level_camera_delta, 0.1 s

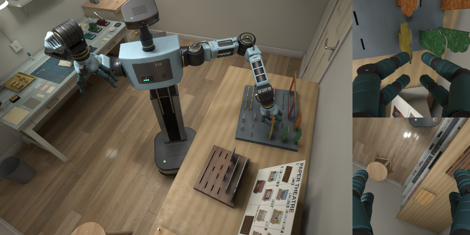R -381 532 602, 0 100 0, 100 0 8, 112, tips 19 -66 131, 19 66 131, -19 66 131, -19 -66 131. L 402 974 666, 33 94 -12, 89 -35 -31, 15, tips 19 21 131, 19 -10 131, -19 -9 131, -19 21 131. Base. Camera 1162, -10 79 60, 99 13 0

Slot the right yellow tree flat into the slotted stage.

R500500500500500500500i500500500m500500500 L520524509500499499499t500500500i500500500m500500500r500500500 B500500500
